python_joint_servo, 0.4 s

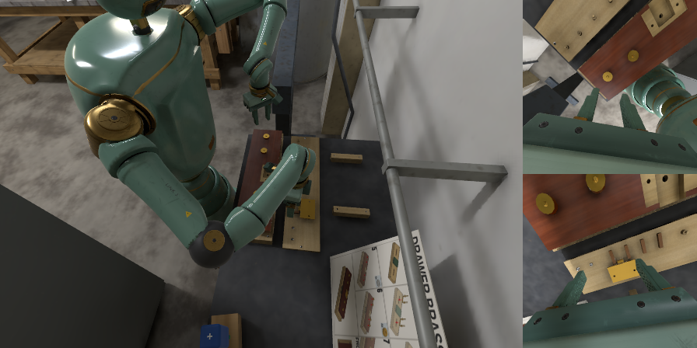R joints 71 39 -80 103 104 -107 103, 458 -175 105, -1 0 -100, 11 99 0, 88. L joints 113 32 -120 135 105 -77 -110, 319 123 173, 0 0 -100, -79 -61 0, 38. Torso joints 324. Base. Camera 451 -567 811, -13 56 -82, 99 14 -6
right.servo_j([1.245, 0.687, -1.390, 1.801, 1.807, -1.871, 1.799])
right.gripper.move(0.088)
left.servo_j([1.974, 0.557, -2.097, 2.360, 1.838, -1.344, -1.911])
left.gripper.move(0.038)
torso.move(0.324)
base.move(0.000, 0.000, 0.000)

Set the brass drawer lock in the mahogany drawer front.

right.servo_j([1.245, 0.531, -1.359, 1.526, 1.767, -1.846, 1.540])
left.servo_j([2.011, 0.614, -2.103, 2.396, 1.872, -1.361, -1.940])
